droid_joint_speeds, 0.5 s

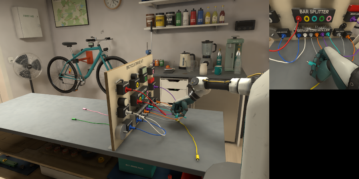R joints 0 76 77 108 -53 1, 432 -561 85, 4 54 -84, 97 -23 -10, 2, tips 17 33 107, 19 56 109, 6 45 62, -10 42 56, -22 42 51. Torso joints 359. Base. Camera 68 391 560, 54 -79 -29, -84 -55 -5

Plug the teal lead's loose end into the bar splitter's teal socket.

[0.36, -0.19, 0.19, -0.98, -0.23, 1.21, 1.00, -0.002, -0.005, 0.003, -0.001, 0.004, 0.003, 0.000, 0.000, 0.000, 0.000, 0.000, 0.000, 0.000, 0.000, 0.000, 0.000, 0.000, 0.000, 0.000]
